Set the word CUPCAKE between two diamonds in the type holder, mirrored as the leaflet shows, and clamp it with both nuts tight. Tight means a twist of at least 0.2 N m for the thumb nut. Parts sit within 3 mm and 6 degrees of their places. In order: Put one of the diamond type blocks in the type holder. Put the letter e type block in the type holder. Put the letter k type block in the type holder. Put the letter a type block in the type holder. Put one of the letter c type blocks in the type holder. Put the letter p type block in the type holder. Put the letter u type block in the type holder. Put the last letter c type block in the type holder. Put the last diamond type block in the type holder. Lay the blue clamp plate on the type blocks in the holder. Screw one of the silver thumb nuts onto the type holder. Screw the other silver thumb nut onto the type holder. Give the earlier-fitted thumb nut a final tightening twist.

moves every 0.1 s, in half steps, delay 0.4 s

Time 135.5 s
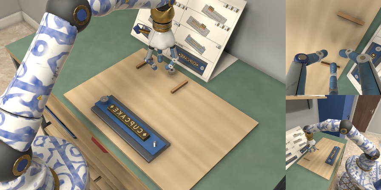C546 R516673454500600499579501561033t500476646i521512647m479512646e461590399

hold
R500500500502500499500
hold
hold
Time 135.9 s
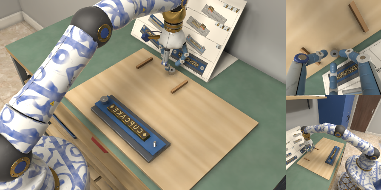C546 R523679460499600500543501590033t500476646i521512647m479512646e469602401

R504506502
R507514502
R506522501
R502524499
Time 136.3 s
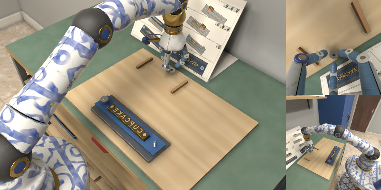C546 R524681460500600500542500591033t500476646i521512647m479512646e470602401

R500520500
R500514500
R500506500
hold
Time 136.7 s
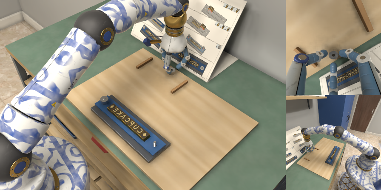C546 R525683460500600500542500591033t500476646i521512647m479512646e471604402

hold
Rt500504500i496498500m503498500
hold
Rt500504500i496498500m503498500
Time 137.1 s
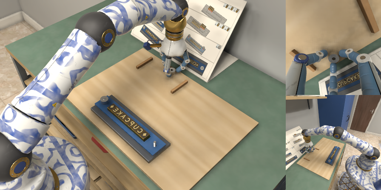C546 R525687460500600500542500591033t500476646i521512647m479512646e471605402

Rt500504500i496498500m504498500
Rt500501500i498499500m501499500
Rt500504498i493496497m506496497
Rt500508496i488494493m511493494
Rt500510495i486492492m513493493
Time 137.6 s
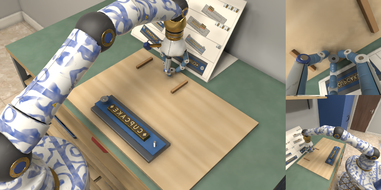C546 R525686460500600500542500591026t500480646i518510647m481511646e471605402

Rt500509496i488493494
Ri489493494
hold
hold
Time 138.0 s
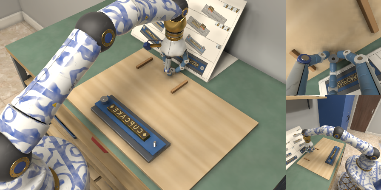C546 R525686460500600500542500591022t500481646i516509646m482509646e471605402

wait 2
R500494500
R500488500
R500476500
R500460500
R500460500
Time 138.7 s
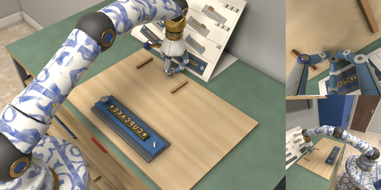C546 R525686460500600500542500591021t500482646i516509646m483509646e471605402

hold
Ri489492494m513495494
R500500500
hold
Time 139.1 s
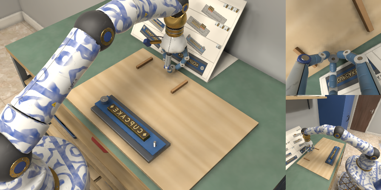C546 R525682460500600501542500591021t500482646i516509646m483509646e470604402

R500488500
R500470500
R499462493500496500500
R496472483500486500500
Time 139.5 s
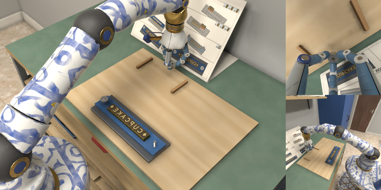C546 R525679460500600500542500591021t500482646i516509646m483510646e470603401

R488484458500466500500
R480490423500438500500e475416451
R473492395500416500500
R470494382500406500500
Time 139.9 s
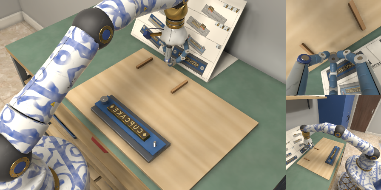C546 R525674460500600500541500591021t500482646i516509646m483510646e470601401

R469496378500402500500
R468496376500400500500
R468498376498398501500
R469498375497398500500
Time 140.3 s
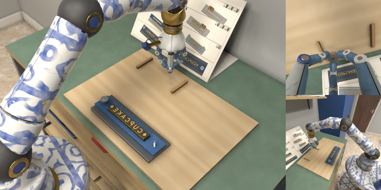C546 R521672446500600501502499600021t500482646i516508646m483510646e466586391

R469498375497400500500
R469498375498400501500
R470498379498402501500
R473500385500406500500
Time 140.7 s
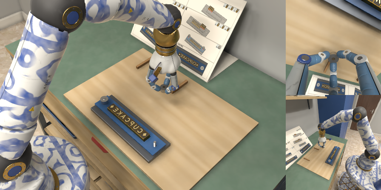C546 R514672420500600501435499576021t500482646i516508646m483510646e461571372

R476504408500424500500i489494494m512494494
R486510442498452501500
R496510473498476501500
R500506490
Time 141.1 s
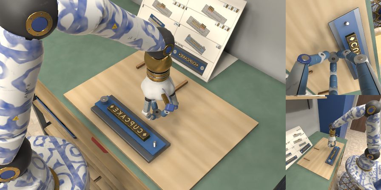C546 R508672394500600500401500514021t500482646i516508646m483510646e454563356

hold
R500498500
R500498500
R504500492499500498500
